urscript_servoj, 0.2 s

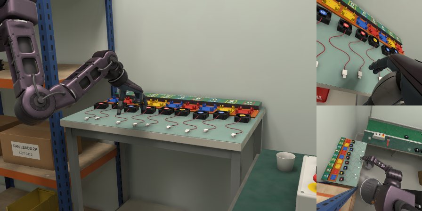R joints -18 23 20 129 21 -79 13, 354 -316 77, 1 0 -100, 97 -24 0, 81, tips 13 -11 103, 20 89 104, 5 90 105, -9 34 56, -18 33 50. Torso joints 732. Base. Camera -484 -1059 379, 77 58 -25, 59 -80 -3
servoj([-0.3121, 0.3971, 0.3418, 2.2487, 0.3720, -1.3710, 0.2267])
rq_move(0)
set_thumb([0.013, -0.011, 0.103])
set_index([0.020, 0.089, 0.104])
set_middle([0.005, 0.090, 0.105])
set_ring([-0.009, 0.034, 0.056])
set_little([-0.018, 0.033, 0.050])
set_torso([0.732])
set_base([0.000, 0.000, 0.0000])

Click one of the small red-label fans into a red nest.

servoj([-0.3098, 0.3911, 0.3343, 2.2571, 0.3526, -1.3822, 0.2350])
set_thumb([0.013, -0.010, 0.103])
set_index([0.019, 0.089, 0.104])
set_middle([0.006, 0.090, 0.105])
set_ring([-0.009, 0.034, 0.055])
set_base([0.015, -0.024, 0.0866])
